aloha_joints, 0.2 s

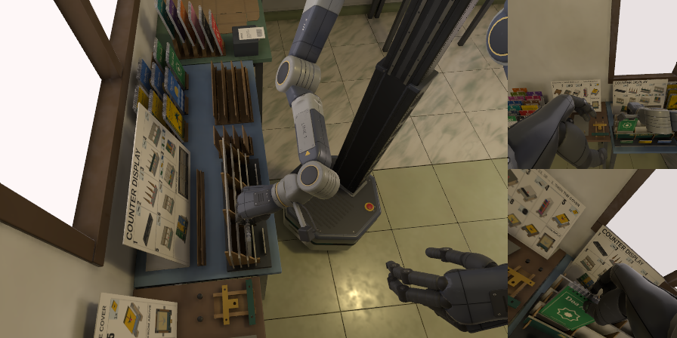R joints -24 49 -36 45 -22 -88 89, 602 12 1009, 14 -14 -98, 75 -63 19, 0, tips 17 38 124, 17 57 124, 7 45 63, -10 43 56, -22 41 51. L joints 59 68 -43 73 94 -91 -3, 531 309 1286, -13 -55 -83, -93 34 -9, 57, tips 15 -11 124, 24 -82 125, 6 -83 125, -10 -40 66, -22 -39 60. Torso joints 769. Base. Camera 768 221 1750, -33 -36 -87, -72 69 -1
[1.030, 1.192, -0.742, 1.283, 1.633, -1.597, -0.060, 0.59, 0.015, -0.011, 0.124, 0.024, -0.082, 0.125, 0.006, -0.083, 0.125, -0.010, -0.040, 0.066, -0.022, -0.039, 0.060, -0.418, 0.860, -0.623, 0.788, -0.381, -1.544, 1.561, 0.00, 0.017, 0.038, 0.124, 0.017, 0.057, 0.124, 0.007, 0.045, 0.063, -0.010, 0.043, 0.056, -0.022, 0.041, 0.051, 0.769, 0.000, 0.000, 0.000]

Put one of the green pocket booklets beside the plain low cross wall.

[1.030, 1.191, -0.742, 1.283, 1.634, -1.597, -0.060, 0.59, 0.015, -0.011, 0.124, 0.024, -0.082, 0.125, 0.006, -0.083, 0.125, -0.010, -0.040, 0.066, -0.021, -0.039, 0.060, -0.441, 0.847, -0.623, 0.701, -0.389, -1.470, 1.619, 0.00, 0.020, 0.058, 0.116, 0.019, 0.041, 0.117, 0.007, 0.045, 0.063, -0.011, 0.043, 0.056, -0.021, 0.041, 0.051, 0.769, 0.000, 0.000, 0.000]
